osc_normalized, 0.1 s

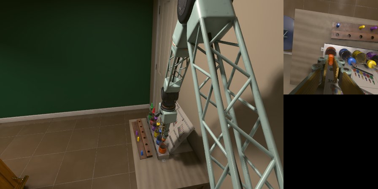R 695 -71 229, 0 0 -100, 100 0 0, 15. Base. Camera 67 195 967, 84 -14 -52, -16 -99 0

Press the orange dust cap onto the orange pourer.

[0.000, 0.000, 0.000, 0.000, 0.000, 0.000, 1.00, 0.000, 0.000, 0.000]
